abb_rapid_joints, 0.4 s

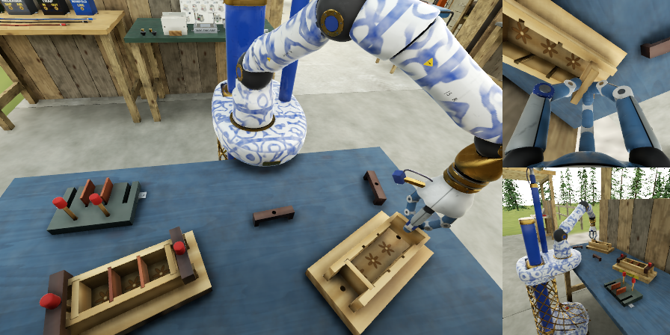R joints -17 48 29 78 -27 62 -63, 522 304 116, 1 -4 -100, -41 91 -4, 6, tips 0 -16 146, 6 6 143, -5 6 143. Torso joints 592. Base. Camera 721 -135 570, -68 15 -72, 17 99 4
MoveAbsJ [-16.8,47.7,29.2,77.6,-26.9,62.2,-63.2], vmax, fine, tool0;
g_MoveTo 6.2;
Set_thumb [0.0,-16.4,146.2];
Set_index [6.0,6.2,143.5];
Set_middle [-5.4,6.2,143.0];
Set_torso [592.1];
Set_base [0.0,0.0,0.0];

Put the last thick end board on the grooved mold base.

MoveAbsJ [-17.4,50.4,28.0,78.8,-28.1,58.4,-62.2], vmax, fine, tool0;
g_MoveTo 0.0;
Set_thumb [0.0,-0.8,138.2];
Set_index [-5.6,-3.3,134.9];
Set_middle [4.6,-2.8,135.1];
Set_base [0.1,0.0,0.0];
